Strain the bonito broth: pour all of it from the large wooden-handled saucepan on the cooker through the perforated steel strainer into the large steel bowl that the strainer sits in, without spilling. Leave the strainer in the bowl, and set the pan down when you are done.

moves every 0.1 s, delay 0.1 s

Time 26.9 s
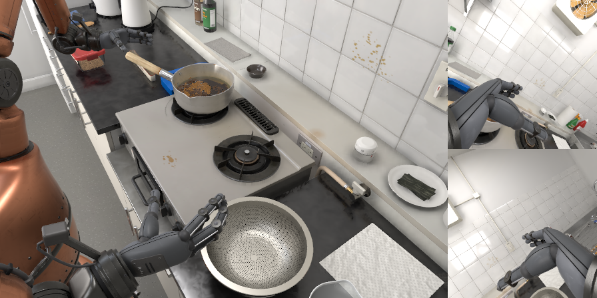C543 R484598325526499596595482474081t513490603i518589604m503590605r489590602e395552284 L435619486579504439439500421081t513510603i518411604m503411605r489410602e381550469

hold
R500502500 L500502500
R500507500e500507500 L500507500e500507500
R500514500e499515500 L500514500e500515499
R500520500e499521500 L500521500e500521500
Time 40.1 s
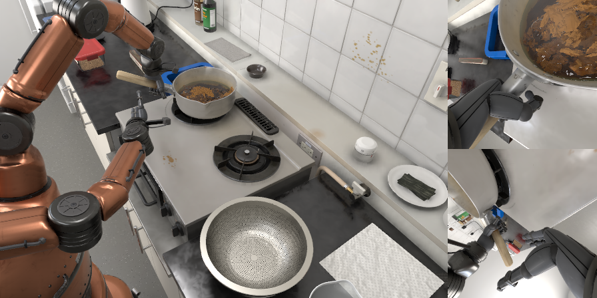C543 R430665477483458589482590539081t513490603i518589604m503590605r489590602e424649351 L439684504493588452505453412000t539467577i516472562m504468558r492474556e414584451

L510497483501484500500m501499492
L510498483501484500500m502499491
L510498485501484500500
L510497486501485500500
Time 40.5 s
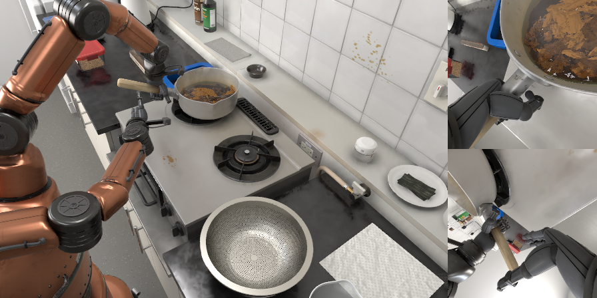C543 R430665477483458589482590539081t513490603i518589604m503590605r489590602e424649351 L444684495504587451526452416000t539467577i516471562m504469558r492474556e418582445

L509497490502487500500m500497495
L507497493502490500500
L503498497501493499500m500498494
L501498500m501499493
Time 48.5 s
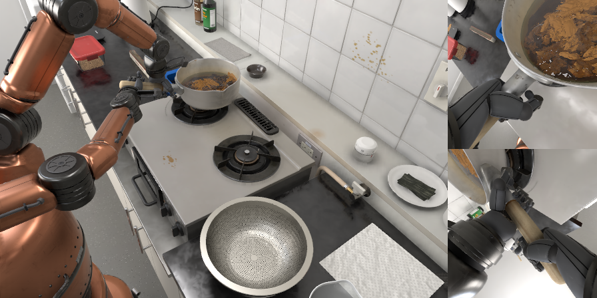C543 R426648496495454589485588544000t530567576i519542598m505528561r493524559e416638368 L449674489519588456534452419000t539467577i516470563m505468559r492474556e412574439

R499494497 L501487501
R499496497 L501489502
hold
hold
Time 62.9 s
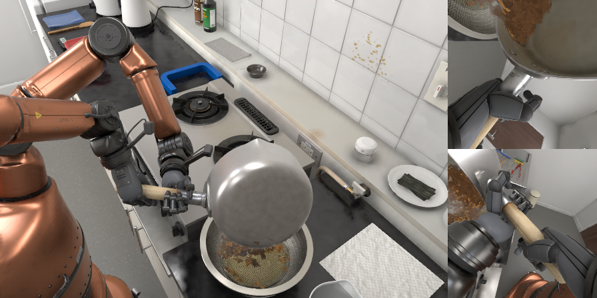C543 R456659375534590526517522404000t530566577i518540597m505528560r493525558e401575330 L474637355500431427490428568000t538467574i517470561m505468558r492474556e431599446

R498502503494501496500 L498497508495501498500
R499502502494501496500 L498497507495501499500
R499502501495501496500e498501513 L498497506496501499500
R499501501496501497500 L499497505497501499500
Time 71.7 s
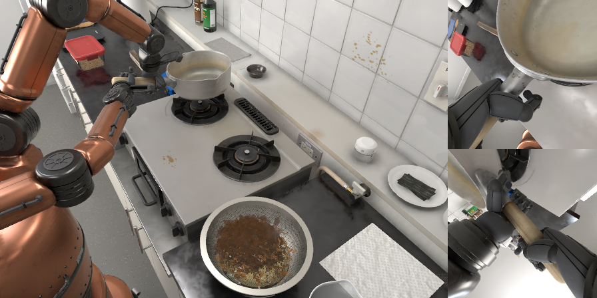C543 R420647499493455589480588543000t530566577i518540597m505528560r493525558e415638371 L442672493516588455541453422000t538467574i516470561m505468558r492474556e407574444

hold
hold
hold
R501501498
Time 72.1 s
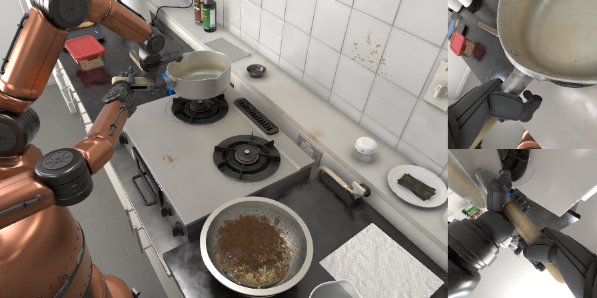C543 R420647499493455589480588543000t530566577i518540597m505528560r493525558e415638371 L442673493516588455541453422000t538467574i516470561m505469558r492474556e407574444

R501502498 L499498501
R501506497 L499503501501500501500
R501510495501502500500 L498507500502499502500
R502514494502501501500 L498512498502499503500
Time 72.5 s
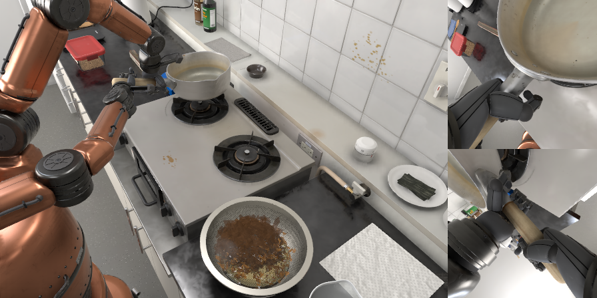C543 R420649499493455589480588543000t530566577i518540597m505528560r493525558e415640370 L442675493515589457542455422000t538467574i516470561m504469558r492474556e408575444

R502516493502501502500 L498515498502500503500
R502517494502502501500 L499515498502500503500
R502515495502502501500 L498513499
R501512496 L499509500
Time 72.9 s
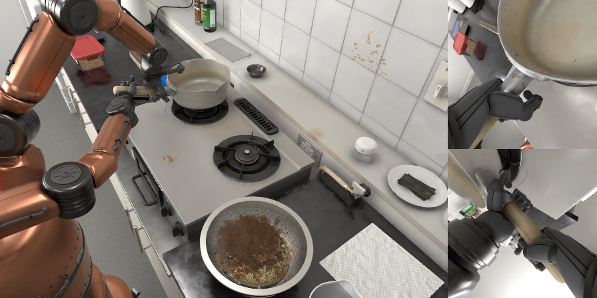C543 R420654497495452588476586546000t530566577i518540597m505528560r493525558e415646369 L442681492511590459544458421000t538467574i516470561m504469558r492474556e412577443

R501510498 L499506501
R501509498 L500504501500500500500
R501507498 L500503501
R502504498 L500500501
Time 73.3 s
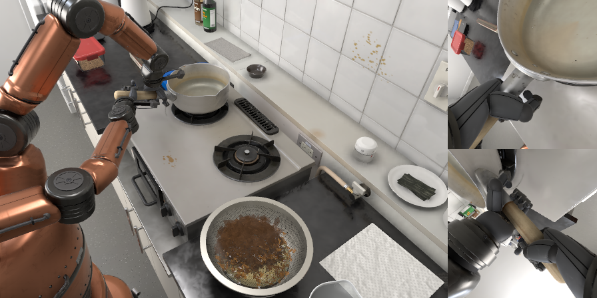C543 R420658497495451587475585546000t530566577i518540597m505528560r493525558e415650369 L441685492511590459544459420000t538467574i516470561m504469558r492475556e415580444

hold
hold
hold
Rt498509489i499495497m500501498r500500499 L500503500i500500499m500499498r500500498
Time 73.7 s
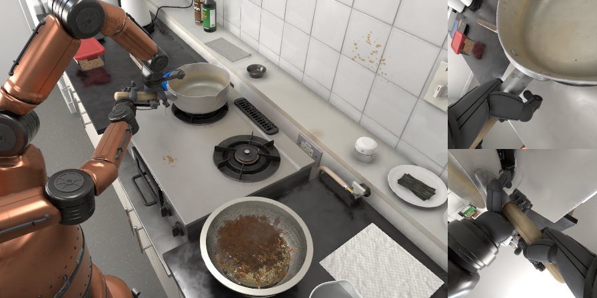C543 R420659496495451587476585547000t530566577i518540597m505528560r493525558e415651369 L441686492511591459544459420000t538467574i516470561m504469558r492475556e415580444

Rt500500501i500500499m500500499r500500499 Li500501500m500500499r500500499
Rt500498503i500503499m500501501r500501501 Lt501501500i500499501m500499500r500499501
R502500499t500497503i500505500m500503502r499502501 Lt501502502i500498502m500498501r499498501
Rt498482515i501515504m499509517r498508514 Lt500508513i501493517m500493515r499493514
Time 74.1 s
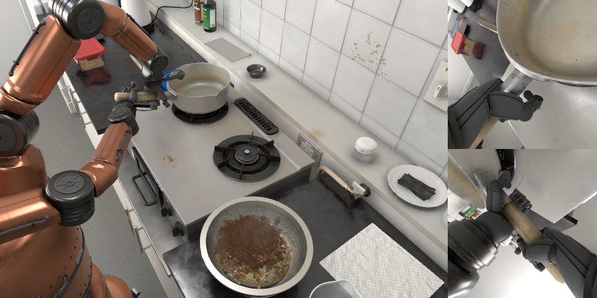C543 R420659496495451587476585547000t532563579i518541596m505528561r493525559e415652369 L441686492511591460544459420000t539468574i516470562m504469559r492474557e415580444

Rt495450526i502536507m499536538r497536539 Lt492528529i502472541m500466541r497460542
Rt488426519i500553503m499562539r497570538 Lt474544525i502452541m499442542r498442543
Rt485440510i498540500m499546526r499552528 Lt465541512i501451525m499453529r499451530
Rt486465499i497515499m499530507r500532506 Lt467527497i500466504m499471508r500469506
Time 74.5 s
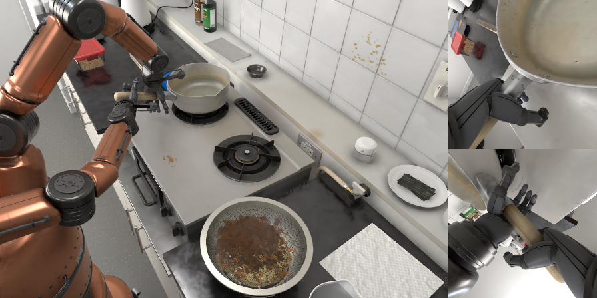C543 R421659496496451587477585547071t523501605i519591603m504578605r489581603e415652368 L442686492511591459544459420070t520507604i519428607m504422605r490425603e415580444

Ri498499501m500509501r500508499 Lt478511493i499484498m500491501r500488499
Ri499496502m500506501 Lt486502495i499492498m500495500r500491499
Rt498499500i500497501m500504500r500504500 Lt495499499m500496500
Rt498500500i501497501r500502500 Lt501495502r500496499
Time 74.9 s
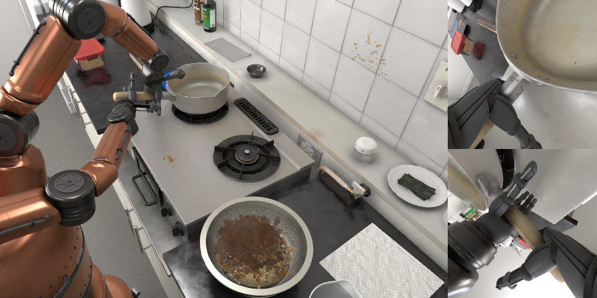C543 R421659496496451587477585547081t514490603i517590604m504588606r489588602e415651368 L441686492511591459544459420081t498518597i518413605m503413605r490413603e415580444

Lt505494504i500499500m500498500
Rt499500500m500501500 Lt506492505
Lt507492504
R500500500 Lt507492504
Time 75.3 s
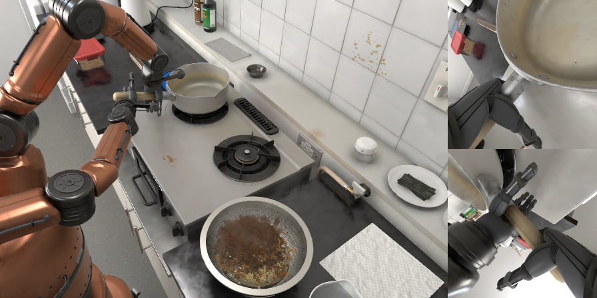C543 R421659496496451587477585547081t513489603i518588604m503589605r490589602e415651368 L441686492511591459544459420081t502512601i517411604m503411605r490410602e415580444

R500501498i500499500 L499500498t507493503
R500504492i499498500 L498494501t506496502
R501507486i499498501r500501500 L498486505t506497501
R501511479i500501500 L497479508t505499500
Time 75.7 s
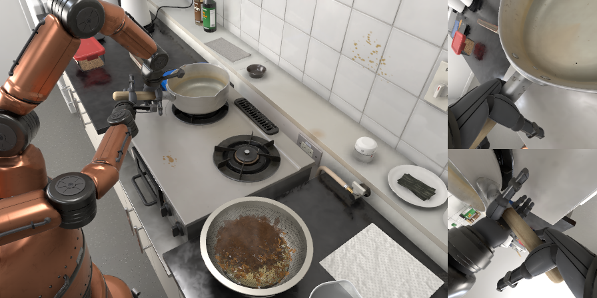C543 R421661493496451587477586547081t513489603i518586604m503590605r490590602e417652365 L441683493511591459544459421081t511505604i517411604m503411605r490410602e414579444

R501512474i500503500 L497474509t504502500
R502509471 L497470507t500505499
R503504469 L495467504t499506499
R504496466 L494464497
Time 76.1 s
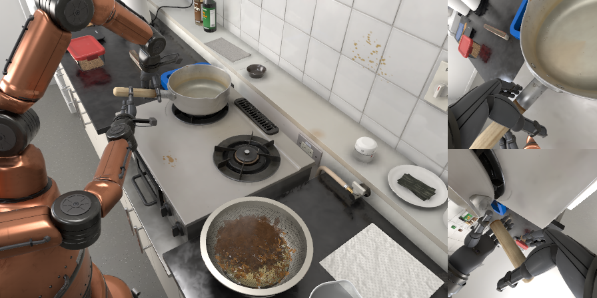C543 R422665481496451587477586547081t513489603i518589604m503590605r490591602e422655353 L439671496511590459544458421081t514508604i517411604m503411605r490410602e407574443

R505490463 L494462492
R505488466 L494466490
R504490474 L495474492
R503494485 L497484495
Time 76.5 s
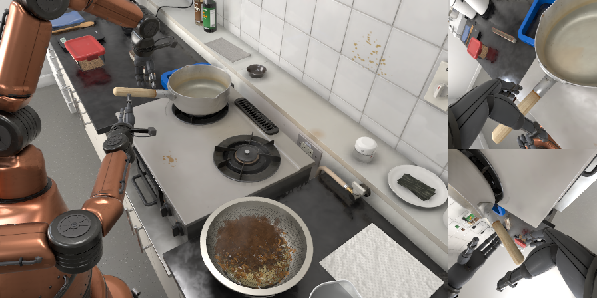C543 R424661468496451587477586547081t513489603i518589604m503590605r490591602e426651341 L437658493511591459544459421081t513511603i517411604m503411605r490410602e399569441

R502497493 L499492498
hold
R500499500
L500500499
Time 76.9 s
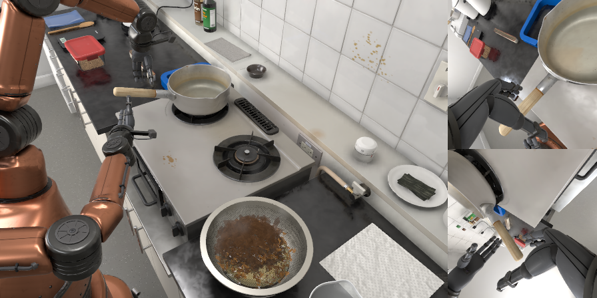C543 R425660465496452587477586546081t513489603i518589604m503590605r490591602e427650337 L436655493511590459544458421081t513511603i517411604m503411605r490410602e395567441

hold
hold
hold
hold
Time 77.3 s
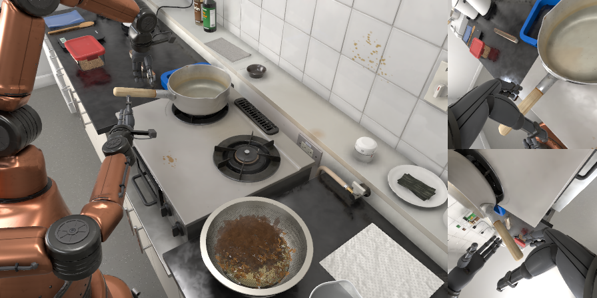C543 R425660465496451587477586546081t513489603i518589604m503590605r490591602e427650337 L436655492511590459544458421081t513511603i517411604m503411605r490410602e395567441

hold
hold
hold
hold
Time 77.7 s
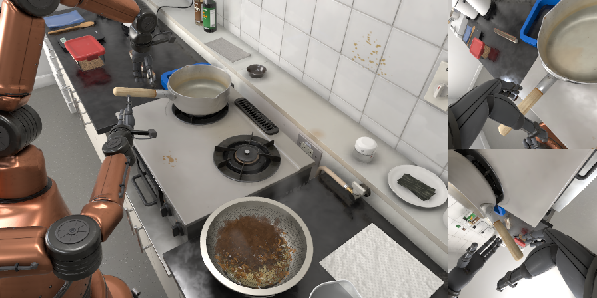C543 R425660465496451587477586546081t513489603i518589604m503590605r490591602e427650337 L436655492511590459544458421081t513511603i517411604m503411605r490410602e395567441

hold
hold
hold
hold
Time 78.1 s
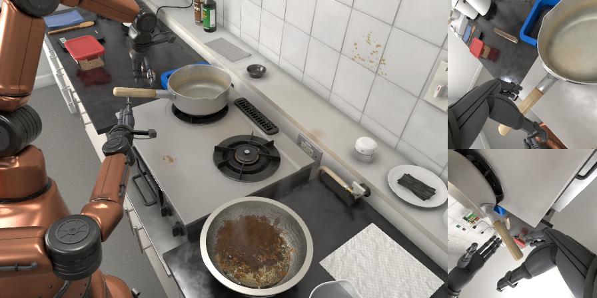C543 R425660465496451587477586546081t513489603i518589604m503590605r490591602e427650337 L436655492511590459544458421081t513511603i517411604m503411605r490410602e395567441

hold
hold
hold
hold
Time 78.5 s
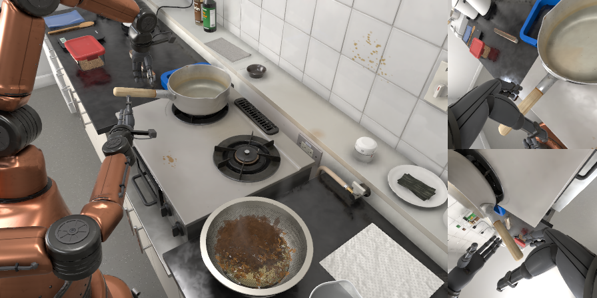C543 R425660465496451587477586546081t513489603i518589604m503590605r490591602e427650337 L436655492511590459544458421081t513511603i517411604m503411605r490410602e395567441

done
